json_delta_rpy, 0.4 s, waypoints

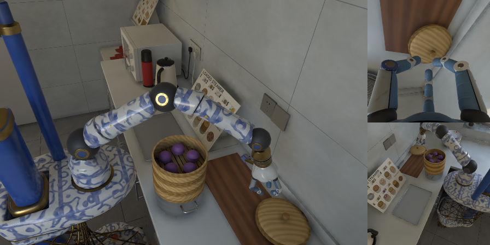R 653 -312 191, 29 -16 -94, 93 -16 32, 26, tips 0 -27 145, 16 9 143, -16 9 143. Base. Camera 121 -741 968, 31 72 -62, 93 -37 3

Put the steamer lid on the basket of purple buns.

{"arm": {"position": {"x": 68.6, "y": -56.0, "z": -90.2}, "rotation": {"roll": 4.2, "pitch": -9.0, "yaw": -16.8}, "grip": 0.28, "thumb": {"thumb_x": 0.0, "thumb_y": -1.0, "thumb_z": 2.0}, "index": {"index_x": 9.0, "index_y": 5.0, "index_z": 4.0}, "middle": {"middle_x": -9.0, "middle_y": 5.0, "middle_z": 4.0}}, "base": {"forward": 0.1, "left": -0.1, "turn_left": 0.0}}
